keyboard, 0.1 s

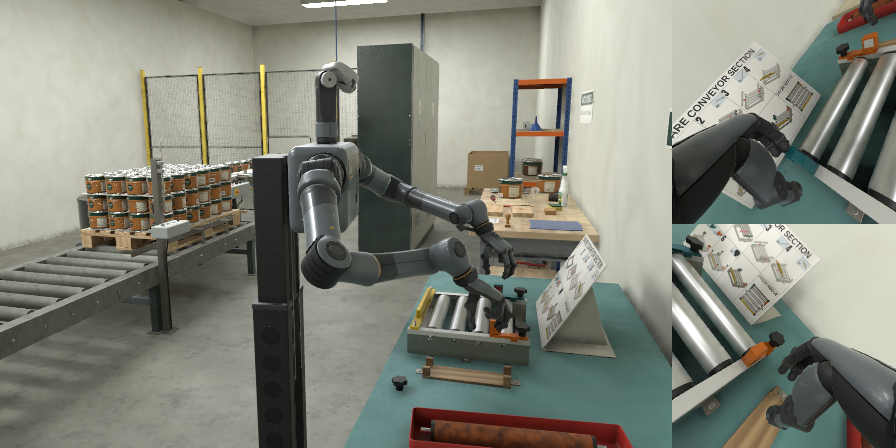R 382 534 1361, -1 100 -1, 100 1 -1, 48, tips 17 15 123, 26 79 125, 6 79 124, -13 40 67. L 528 512 1771, 0 100 0, -71 0 70, 48, tips 17 -14 123, 26 -79 124, 6 -79 125, -13 -40 66. Base. Camera 666, 0 19 98, 100 1 0

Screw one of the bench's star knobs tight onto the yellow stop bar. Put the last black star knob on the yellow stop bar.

R> a21 f7 s9 q9 L> a12 f2 w8 q9
